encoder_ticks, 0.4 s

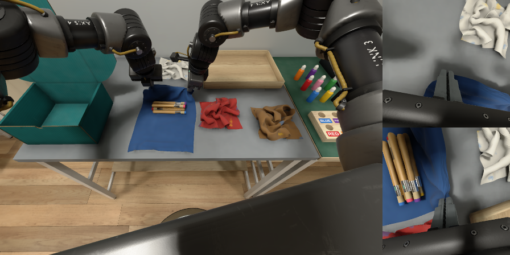R joints 106 21 -115 92 -56 1 86, 626 -137 61, 29 16 -95, 94 -26 24, 2. L joints 105 -2 -117 74 -60 -7 -24, 682 19 73, 49 -2 -87, -17 -98 -8, 2. Torso joints 630. Base. Head -14 55. Camera 120 -18 514, 56 -14 -82, -24 -97 0
3248,2289,742,3096,1408,2058,3026,2,3238,2027,722,2885,1364,1967,1778,2,630,0,0,2048,1889,2674

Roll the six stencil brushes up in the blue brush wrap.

3268,2300,753,3190,1390,1992,3091,3,3270,2073,731,3038,1361,1895,1867,3,629,0,0,2048,1889,2674
